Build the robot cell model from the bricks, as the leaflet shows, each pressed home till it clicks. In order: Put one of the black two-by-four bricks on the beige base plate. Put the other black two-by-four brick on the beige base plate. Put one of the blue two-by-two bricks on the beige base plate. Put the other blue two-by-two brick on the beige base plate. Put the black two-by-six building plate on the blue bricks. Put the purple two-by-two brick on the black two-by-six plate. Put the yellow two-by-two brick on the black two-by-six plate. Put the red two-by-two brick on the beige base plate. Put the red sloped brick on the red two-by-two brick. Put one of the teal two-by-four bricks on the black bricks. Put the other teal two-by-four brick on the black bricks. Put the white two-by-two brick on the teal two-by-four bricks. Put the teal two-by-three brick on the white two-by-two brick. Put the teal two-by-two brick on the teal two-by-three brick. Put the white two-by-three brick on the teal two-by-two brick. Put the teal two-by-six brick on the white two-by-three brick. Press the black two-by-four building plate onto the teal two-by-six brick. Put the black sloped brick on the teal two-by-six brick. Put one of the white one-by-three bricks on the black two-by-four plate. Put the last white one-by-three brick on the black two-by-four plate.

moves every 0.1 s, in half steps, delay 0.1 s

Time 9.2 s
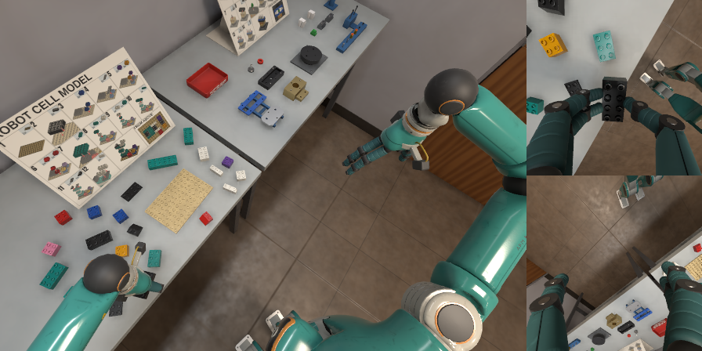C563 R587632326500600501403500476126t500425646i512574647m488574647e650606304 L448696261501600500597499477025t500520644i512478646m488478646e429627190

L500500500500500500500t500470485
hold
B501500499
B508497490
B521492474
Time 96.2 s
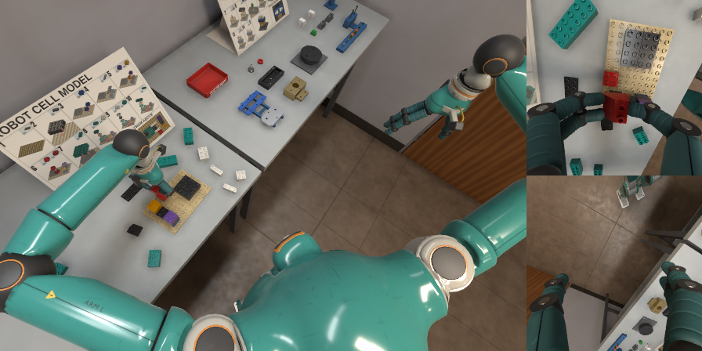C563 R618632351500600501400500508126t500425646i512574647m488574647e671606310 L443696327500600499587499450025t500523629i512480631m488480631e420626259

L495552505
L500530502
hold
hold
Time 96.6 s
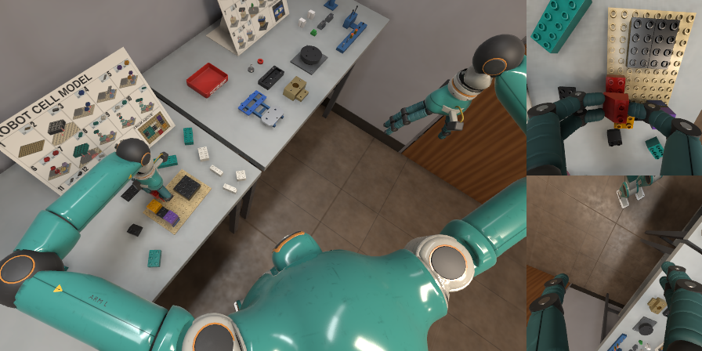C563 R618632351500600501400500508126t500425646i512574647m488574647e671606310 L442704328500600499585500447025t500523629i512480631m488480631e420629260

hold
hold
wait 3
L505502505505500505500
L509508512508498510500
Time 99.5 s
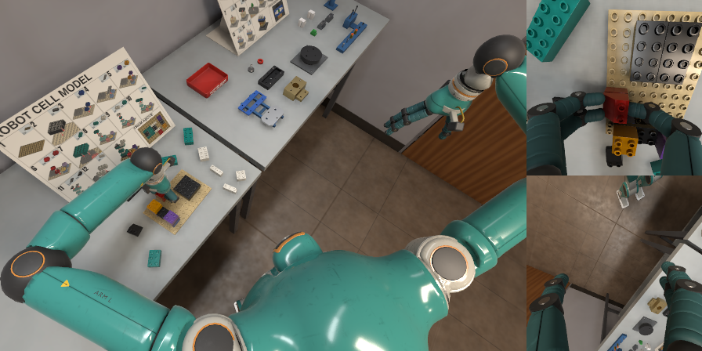C563 R618632351500600501400500508126t500425646i512574647m488574647e671606310 L444712330494600505585508448025t500523629i512481631m488480631e421633262

L500516498
hold
hold
L500506498t500490496i500510496m500510496
L500498500500500500500t500500501i500501500m500501500
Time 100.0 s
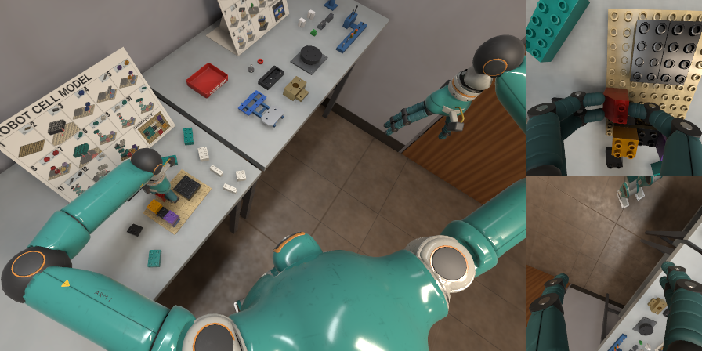C563 R618633351500600500400500508126t500425646i512574647m488574647e671606310 L444712330494600505585508448025t500523629i512480631m488480631e421633262

Lt500502500i500499500m500499500
L502496500t500503500i500497500m500497500e500490500
L500484500t500504500i500495500m500495500
L500468500t500507500i500490500m500491500
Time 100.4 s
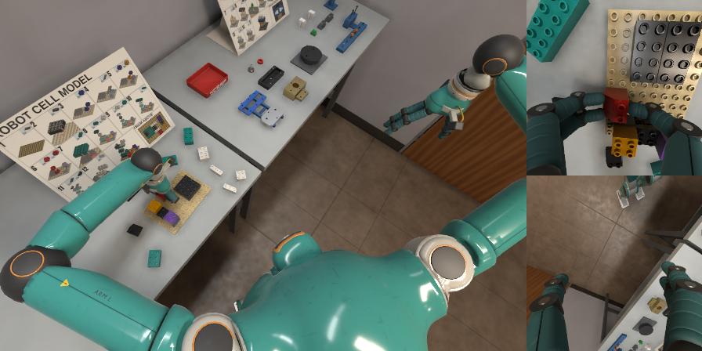C563 R618632351500600501400500508126t500425646i512574647m488574647e671606310 L444711330494600505585508448029t500525630i512479631m488479631e421632262

L500452500t500509501i500488501m500488501
L500442500i500491501m500491501
L500448500t500504501
L500464500t500501501
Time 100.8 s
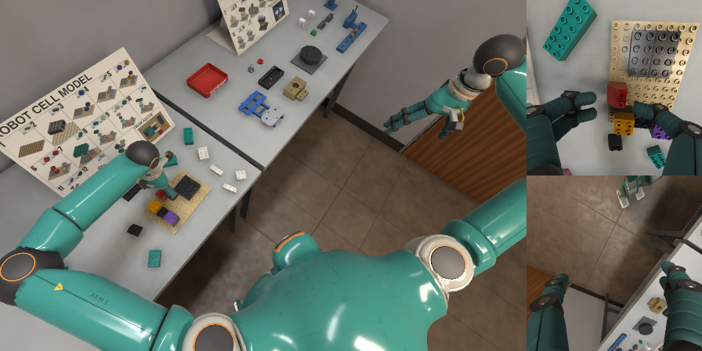C563 R618632351500600501400500508126t500425646i512574647m488574647e671606310 L444700330493600505585508448049t500534630i512468632m488468632e420627260

L500482500
L500494500
hold
L500500500
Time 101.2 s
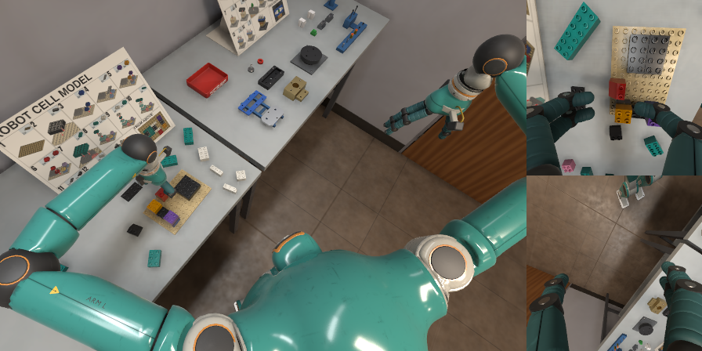C563 R618632351500600501400500508126t500425646i512574647m488574647e671606310 L444696330494600505585508448050t500534631i512467632m488467632e420626260

hold
Lt500505505i500495505m500495505
Lt500517513i500482513m500482513
Lt500529514i500473514m500473514
Lt500533509i500470510m500470510
Lt500522503
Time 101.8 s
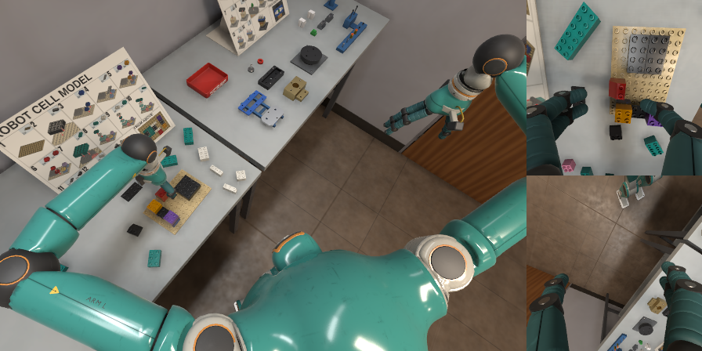C563 R618632351500600501400500508126t500425646i512574647m488574647e671606310 L444696330494600505585508448093t500556645i512445646m488445645e420626260

Lt500514499i500488500m500488500
Li500493499m500493499
hold
hold
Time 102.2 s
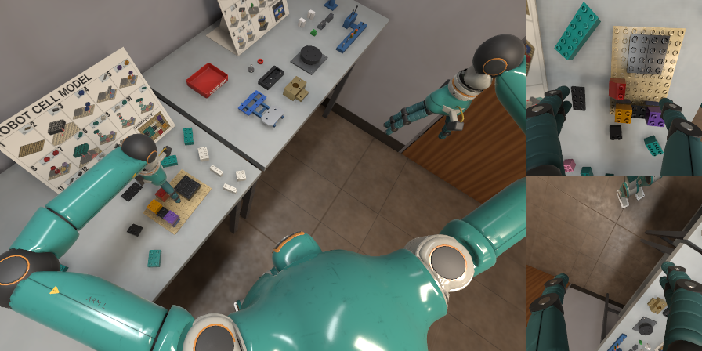C563 R618632351500600501400500508126t500425646i512574647m488574647e671606310 L444696330494600505585508448126t500575645i512428647m488428647e420626260

L500498500497500497500t500495500i500504500m500505500
L500496502495500493500t500487500i500512500m500513500
L500496502494500490500t500487500i500512500
L500498500494500492500t500489500i500511500m500511500
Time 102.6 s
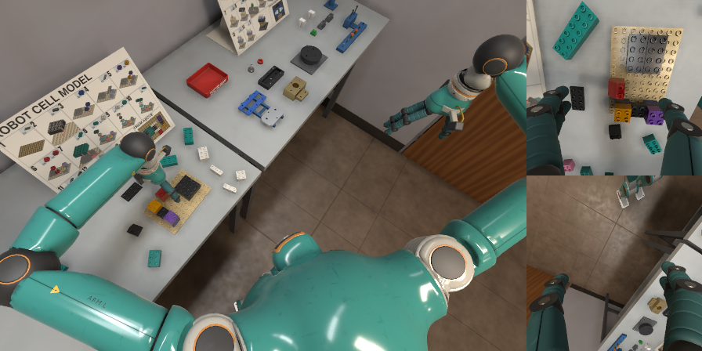C563 R618632351500600501400500508126t500425646i512574647m488574647e671606310 L444696330497600503585504448115t500567646i512434647m488435647e421626260

L500498500t500493500i500511500m500512500
Lt500495500i500511500m500512500
Lt500495500i500511500m500512500
Lt500494500i500511500m500512500
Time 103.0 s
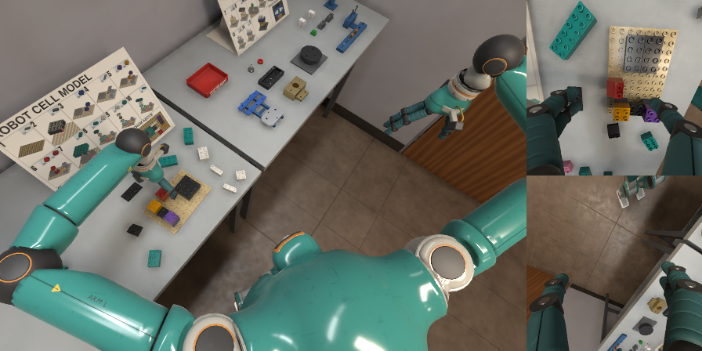C563 R618632351500600501400500508126t500425646i512574647m488574647e671606310 L444695330499600500585501448092t500557646i512447647m488449647e421626261

Lt500493500i500511500m500512500
Lt500492500i500510500m500505500
Lt500491500i500505500m500505500 B502497500
Lt500491500i500504500 B506490500
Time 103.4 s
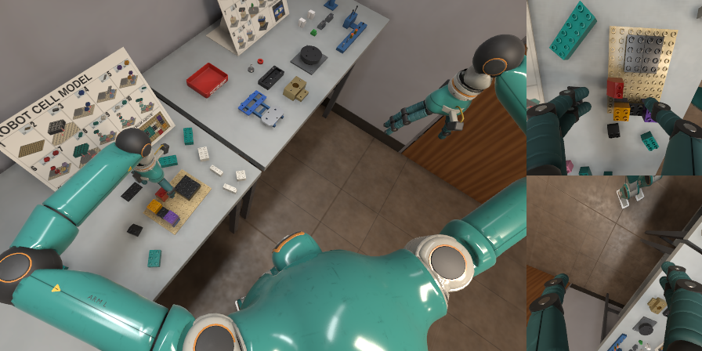C563 R618632351500600501400500508126t500425646i512574647m488574647e672606311 L444695330499600500585501448073t500549646i512459647m488460647e421626261

Lt500491500 B512483500
Lt500497499i500507499m500506499 B516476500
Lt500499500i500501500m500501500 B519471499
Lt500495499i500504499m500504499 B521469499
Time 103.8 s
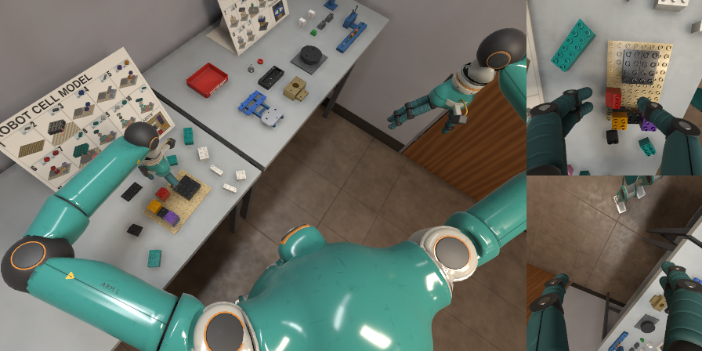C563 R624632359500600501400500508126t500425646i512574647m488574647e679606320 L450696338500600500585501448060t500541645i512464647m488464646e428626270

Lt500497500i500498500m500498500 B521469500
Lt500498500 B519470500
B517474500
B513481500
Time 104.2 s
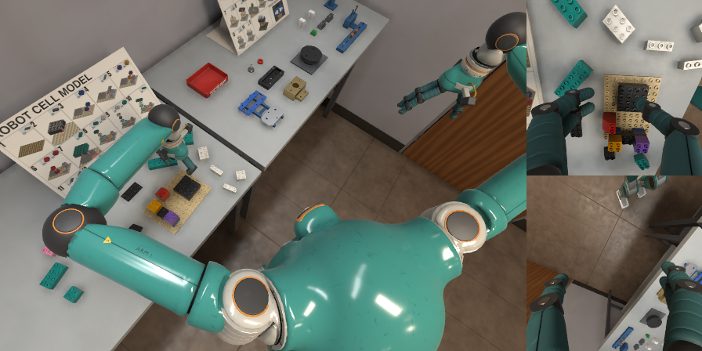C563 R635632372500600500400500508126t500425646i512574647m488574647e688606332 L460696352499600500585501447058t500538645i512463646m488463646e438626283

L497500497500500498500 B508488500
B503495500
hold
hold
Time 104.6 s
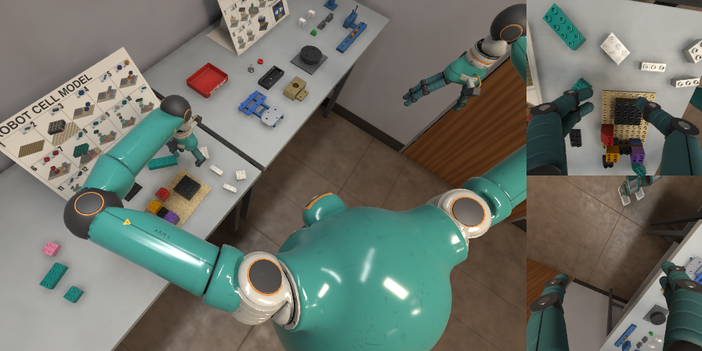C563 R638632376500600500400500508126t500425646i512574647m488574647e691606335 L463696356500600500585500447059t500539645i512463646m488463646e440626286

hold
hold
hold
hold
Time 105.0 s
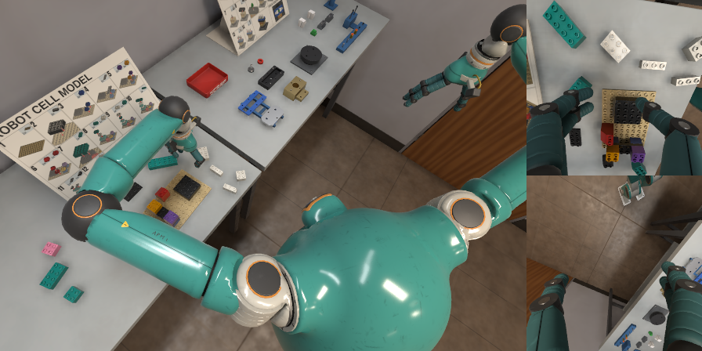C563 R638632376500600501400500508126t500425646i512574647m488574647e691606335 L463696356500600500585500447059t500539645i512463646m488463646e440626286

hold
L498504516500490500500
L496510536500478500500
L495514558500466500500
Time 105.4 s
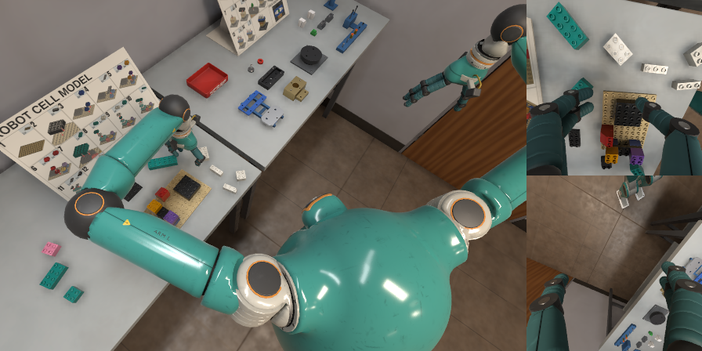C563 R638632376500600501400500508126t500425646i512574647m488574647e691606335 L463697359500600500589500454059t500539645i512463646m488463646e441627289

L493518576500454500500
L492522588500448500500
L492522590500446500500
L493522587502448502500
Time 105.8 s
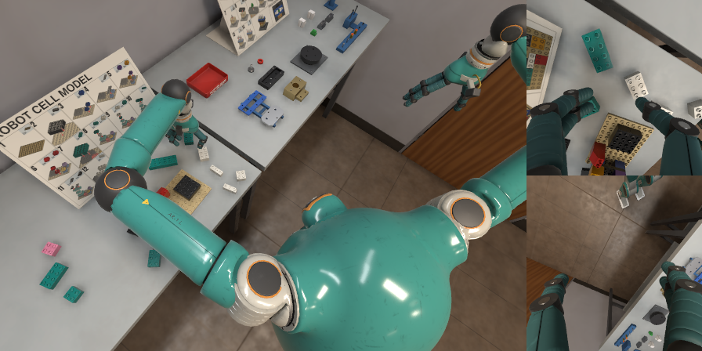C563 R638632376500600501400500508126t500425646i512574647m488574647e691606335 L461701378501600499600499491059t500539645i512463646m488463646e450633305

L493518574502454502500
L494512554502468500500
L494508534502480500500
L496504518502490502500
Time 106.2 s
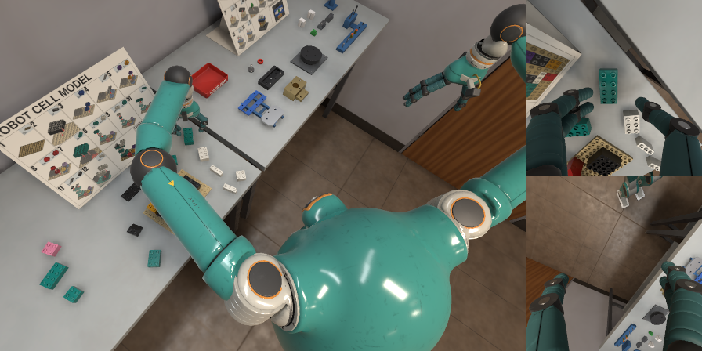C563 R638632376500600501400500508126t500425646i512574647m488574647e691606335 L459704390501600500599499517059t500539645i512463646m488463646e460637316

hold
L500500500
L500500498500500500500
hold
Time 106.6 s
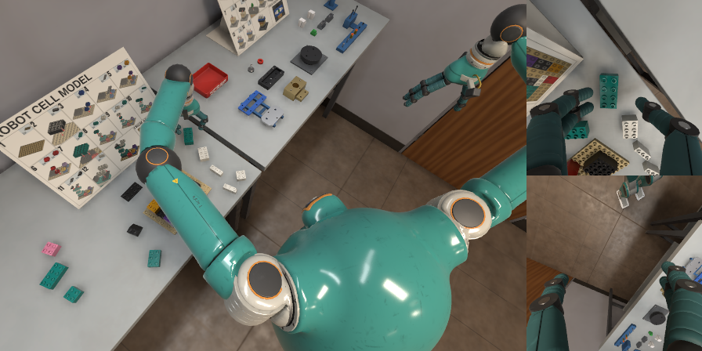C563 R638632376500600501400500508126t500425646i512574647m488574647e691606335 L459704390500600500598500518059t500539645i512463646m488463646e461637317

hold
hold
L492510498t500495500i500505500m500505500
L485518494500498500500
L487530495t500495500i500505500
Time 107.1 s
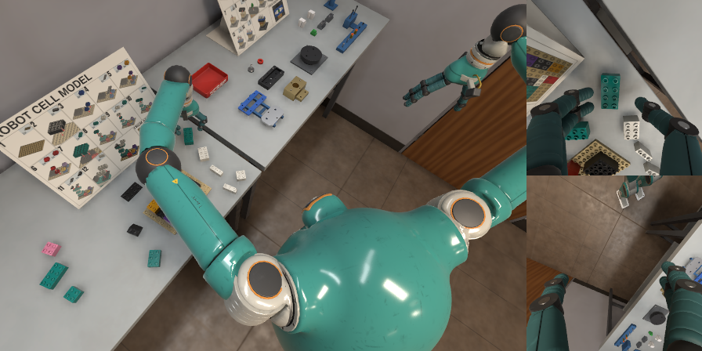C563 R638632376500600501400500508126t500425646i512574647m488574647e691606335 L458706390500600500598500519053t500536645i512466646m488466646e461638316

L494536499t500495500i500505500m500505500
L500532500t500495500i500505500m500504500
L500522500t500495500i500505500m500505500
Lt500495500i500505500m500504500
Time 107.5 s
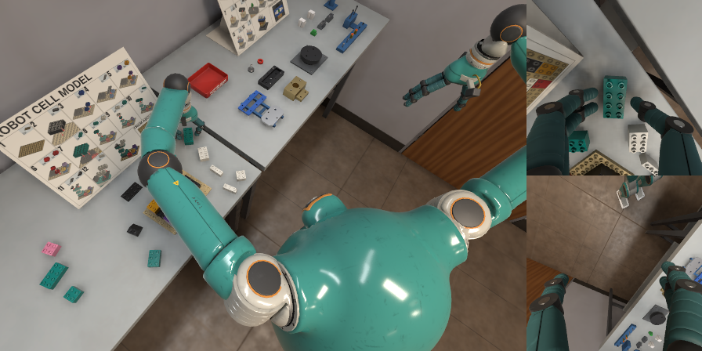C563 R638632376500600501400500508126t500425646i512574647m488574647e691606335 L457713389500600500598500519042t500530645i512471647m488470646e461641317

L500504500t500495500i500505500m500504500
L500500500t500495500i500505500m500504500
Lt500495500i500505500m500504500
Lt500495500i500505500m500504500
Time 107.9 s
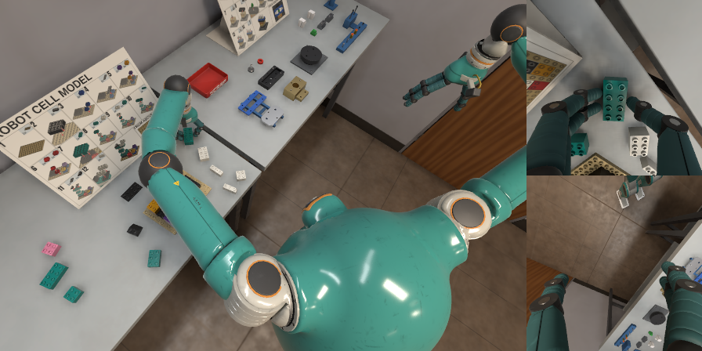C563 R638632376500600501400500508126t500425646i512574647m488574647e691606335 L457713389500600500598500519031t500524645i512476647m488475646e461641317

Lt500495500i500505500m500504500
Lt500501500i500499500m500504500
Lt500494498i500505498m500504499
Lt500481492i500515495m500513496
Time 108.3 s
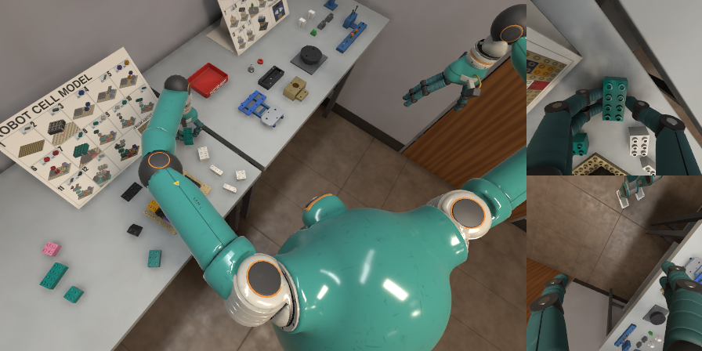C563 R638632376500600501400500508126t500425646i512574647m488574647e691606335 L457713389500600500598500519029t500524646i512477647m488478647e461641317

Lt500469485i500524491m500521492
L500496500t500467483i500526489m500524490
L500478500m500525490
L501458494500498500500t500470484i500527489
